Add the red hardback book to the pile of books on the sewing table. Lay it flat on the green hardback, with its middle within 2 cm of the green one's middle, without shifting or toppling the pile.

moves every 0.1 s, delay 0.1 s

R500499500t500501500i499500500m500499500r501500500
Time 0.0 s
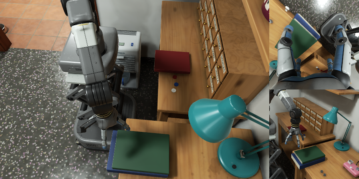C556 R480669322500600500509500600126t500427623i572500623m500572623r428500623e464576379

R503500505500500499500t500512500i488500500m500488500r512500500
R509502511500499497500
R519504520500498494500t500511499i490500499m500490499r510500499
R527506529499498491500t500507499i490500499m500490499r510500499
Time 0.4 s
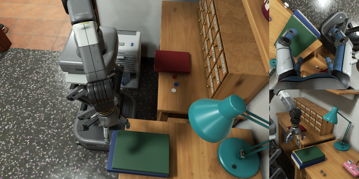C556 R483669325503600500508500600109t500438624i561500624m500561624r439500624e464576380

R532508535499498490500t500506500i489500500m500489500r511500500
R535509538499497490500t500505500i488500500m500488500r512500500
R537509540498497491500t500505500i488500500m500488500r512500500
R536509540496496492500t500506500i488500500m500488500r512500500
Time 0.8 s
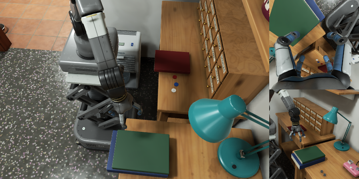C556 R497673341517599498504501600090t500446623i549500623m500549623r451500623e466572387

R535510540495496494500t500508500i495500500m500495500r505500500
R534512541493496496500t500509500i495500500m500495500r505500500
R533514542491496497500t500509500i497500500m500497500r503500500
R531515543490496497500t500501500i498500500m500498500r502500500
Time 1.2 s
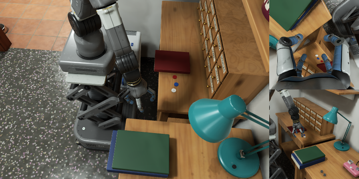C556 R513678358524597490499510599072t500455623i541500623m500541623r459500623e472569395

R528515541490496497500t500505500i487500498m500487498r513500498
R524514538490496496500i499500500m500499500r501500500
R523514537490497495500t500509499i490500498m500490498r510500498
R523515541491496492500t500502500i505500501m500505501r495500501
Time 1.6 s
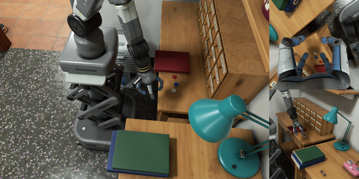C556 R524686375529593477494526596061t500460623i535500623m500535623r465500623e481570402

R522516546491495491500
R519515549491495491500i506500501m500506501r494500501
R515513551491496491500
R511508553490497491500
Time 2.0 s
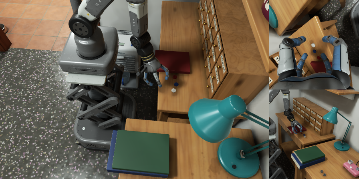C556 R533693395542584466492540591062t500462623i538500623m500538623r462500623e495576413

R505502554490498492500
R498498554490499494500
R492497554490499495500
R487499554491499495500
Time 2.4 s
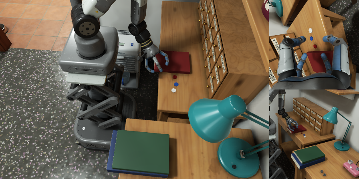C556 R534693421552572454496556583063t500462623i539500623m500539623r461500623e499584445

R484503552493499494500
R483509548493497493500
R484513542493496492500
R488513530495496492500
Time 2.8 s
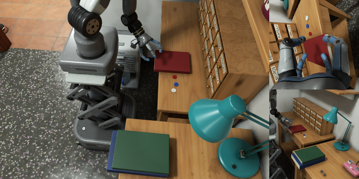C556 R527697442560560448500566575063t500462623i539500623m500539623r461500623e490594468

R492509518497497494500
R496504508499498497500
hold
R500500499500500500500
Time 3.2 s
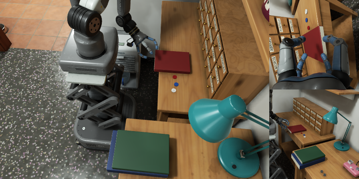C556 R525699447565555448501568573063t500462623i539500623m500539623r461500623e487599474

hold
hold
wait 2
R499498499
hold
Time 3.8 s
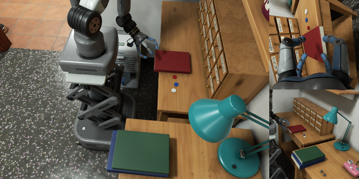C556 R525699447565555448501568573063t500462623i539500623m500539623r461500623e487599474

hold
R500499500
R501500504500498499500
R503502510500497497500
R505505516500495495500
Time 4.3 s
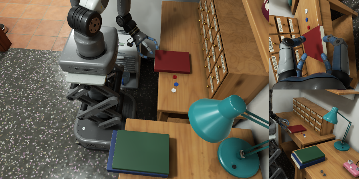C556 R526699448566555449501568573063t500462623i539500623m500539623r461500623e487600474

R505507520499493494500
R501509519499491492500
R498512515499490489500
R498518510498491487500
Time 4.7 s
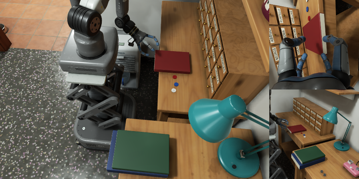C556 R528702456575548455500569573063t500462623i539500623m500539623r461500623e484607479

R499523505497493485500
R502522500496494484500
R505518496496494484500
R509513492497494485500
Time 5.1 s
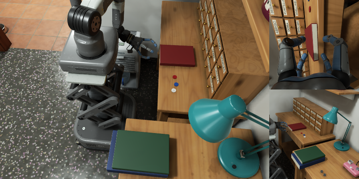C556 R528711459588528462507571570063t500462623i539500623m500539623r461500623e480627485

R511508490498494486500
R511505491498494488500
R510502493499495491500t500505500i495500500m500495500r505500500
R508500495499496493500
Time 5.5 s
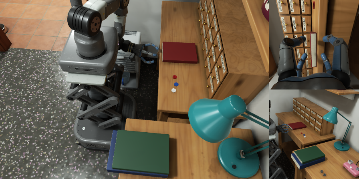C556 R533715456595508469516572568063t500462623i539500623m500539623r461500623e484643482

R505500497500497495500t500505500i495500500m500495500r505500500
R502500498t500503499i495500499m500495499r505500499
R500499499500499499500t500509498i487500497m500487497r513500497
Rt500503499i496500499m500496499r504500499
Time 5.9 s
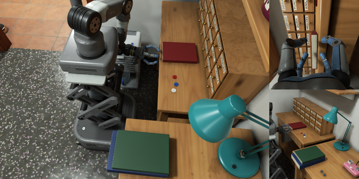C556 R535715455596500473519571568053t500467623i533500623m500533623r466500623e486647479

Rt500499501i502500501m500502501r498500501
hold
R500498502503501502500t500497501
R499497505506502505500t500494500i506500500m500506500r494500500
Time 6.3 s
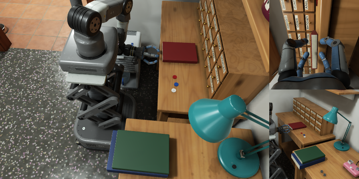C556 R535715455596500474519571568048t500469623i531500623m500531623r469500623e486648479

R498497508509503508500t500482500i517500500m500517500r483500500
R498496510512503510500t500472500i528500500m500528500r472500500
R498494510514503511500t500473500i530500500m500530500r470500500
R498494510514503511500
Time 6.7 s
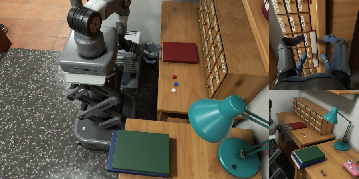C556 R535715458595514471514563576079t500452624i545500624m500545624r454500624e485639482

R499494509514503511500t500490500
R500493508514503511500
R501493507514503511500t500497500
R503493506514503511500
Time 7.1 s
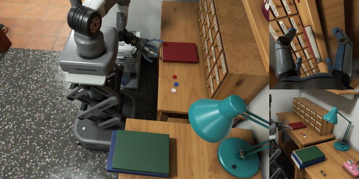C556 R535713463589538473508546589119t500433624i566500624m500566624r434500624e487621481

R504493505515503511500t500501500
R505494504515503511500
R505496503514503511500t500501500
R505497502514503511500
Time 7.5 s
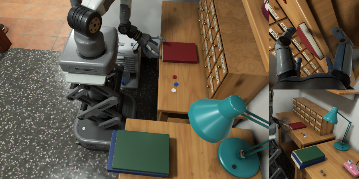C556 R536711465581555478506529596119t500433624i566500623m500566623r434500623e490611477

R504498499515502510500
R503500496515501509500
R500501495513500506500
R498501495509500504500
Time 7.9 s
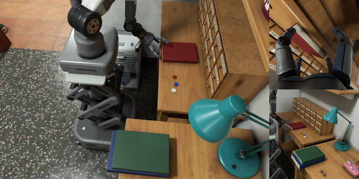C556 R538711465570571491506506600119t500434624i566500623m500566623r434500623e497602467

R498500497505500502500
hold
hold
Rt500499500
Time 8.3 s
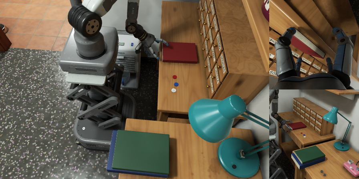C556 R537712465568573496506500600119t500434624i566500623m500566623r434500623e498602466

Rt500493498i507500498m500507498r493500498
Rt500480492i521500492m500521492r479500492
Rt500469482i531500483m500531483r469500483
Rt500472480i530500479m500530479r470500479
Rt500481483i521500482m500521482r479500482
